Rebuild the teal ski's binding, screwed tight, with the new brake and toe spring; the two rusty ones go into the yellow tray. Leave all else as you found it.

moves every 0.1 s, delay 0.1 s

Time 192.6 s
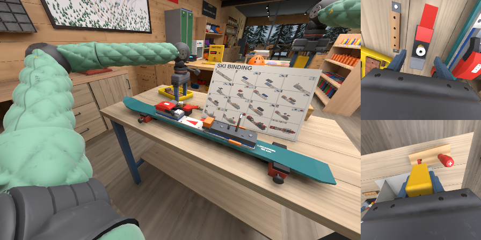C534 R642533404500600500587500451042e639497278 L501569405500600500446500416072e380516365

R500507500
R501511500
R501513499
R500518498
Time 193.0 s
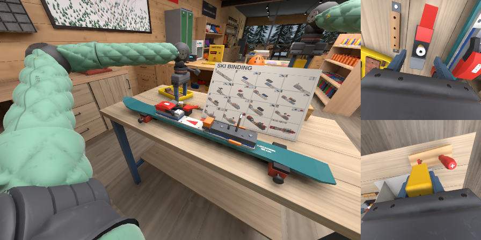C534 R643539405500600500587500451042e641499278 L501569405500600500446500416072e380516365

R499522498
R500525498
R500523498
R500517498
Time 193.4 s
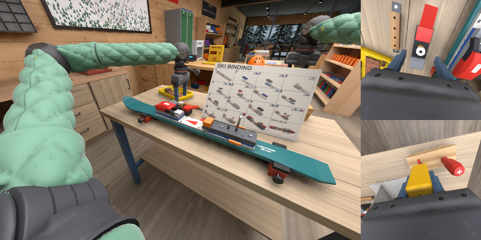C534 R642550405500600500587500451042e644503277 L501569405500600500446500416072e380516365

R500509498
R500502498
hold
R500499499
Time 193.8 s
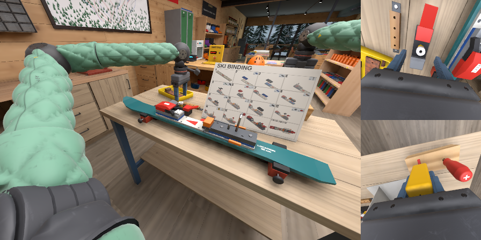C534 R642552405500600500587500451042e645504277 L500569405500600500446500416072e380516365

hold
R500500499500500500526
hold
R500500498
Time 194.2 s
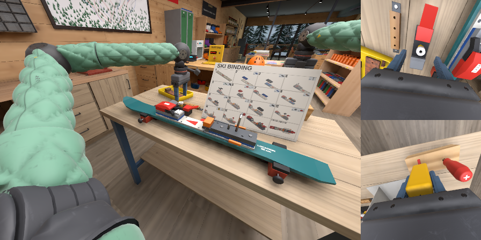C534 R642553405500600500587500451067e645505277 L501569406500600500446500416072e380516365

hold
hold
hold
hold
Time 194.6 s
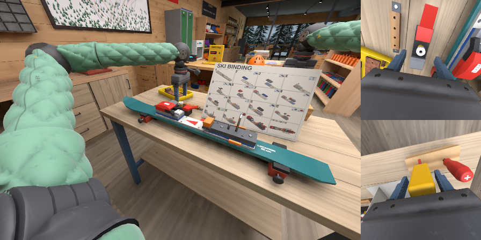C534 R642553405500600500587500451068e645505277 L501569405500600500446500416072e380516365

R500490499 L500513499
R500479499e488497511 L500527500
R500468498e485492511 L499533499500499500500
R500460498 L500531498e507499504
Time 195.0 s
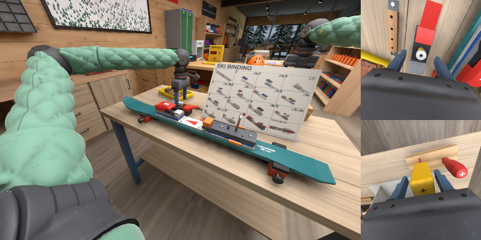C534 R642546405500600500587500451068e643501277 L500579406500600500446500416072e380519366

R500455498 L500526498e508495503
R500457498 L501518499
R501464498 L500514499
R500475498 L500510499
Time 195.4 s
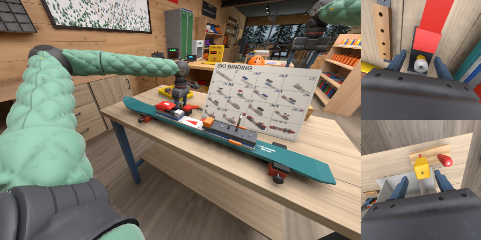C534 R642528405500600500587500451068e637495279 L501589406500600500447500415072e381518366

R500487498 L500505499
hold
hold
hold
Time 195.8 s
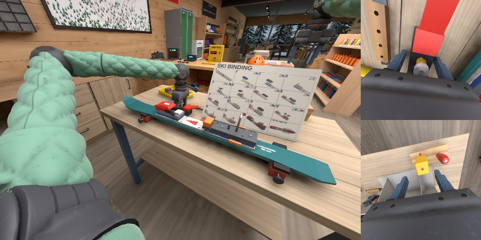C534 R642525405500600500587500451068e636494279 L501590406500600500447500415072e381518366

L500498498500500500460
L500498498500500500460
L500498499500500500460
L500498499500500500460
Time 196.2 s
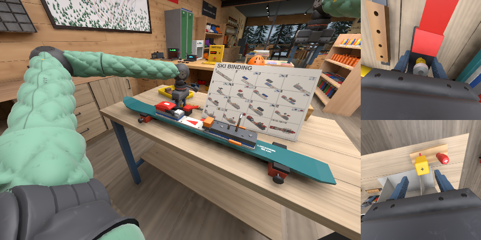C534 R642525405500600500587500451068e636494279 L501590406500600500447500415052e381518366

L500498499500500500490
L500498499501500500490
L500498499501500500490
hold
hold
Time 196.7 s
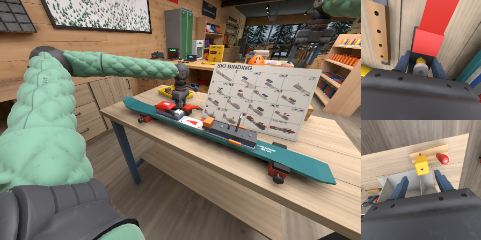C534 R642525405500600500587500451068e636494279 L500590406500600500447500415052e381518366

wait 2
L500496498
L500492498
L501481499
L501470499
L500459498e505491500
